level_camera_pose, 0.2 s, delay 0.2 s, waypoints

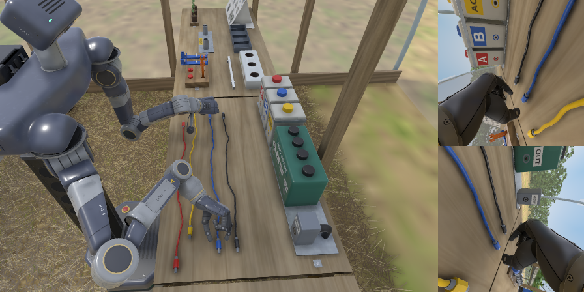R -1 797 371, 5 68 -73, 100 0 7, 21, tips 15 22 125, 15 72 125, 7 43 75, -10 40 67, -21 39 59. L -47 797 990, -6 68 73, -100 0 -9, 21, tips 15 -22 125, 15 -72 125, 6 -44 75, -10 -41 66, -22 -39 59. Base. Camera 845, 0 72 69, 100 0 0
R500699343505568427600500507021t500500500i500500500m500500500r500500500l500500500 L488699498494568573400500491021t500500500i500500500m500500500r500500500l500500500 B500500500

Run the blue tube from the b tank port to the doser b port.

R500704342505568427600500507014t500506500i500497501r500500499l500500501 L489704498494568573400500491012t500493500i500505500l500500501
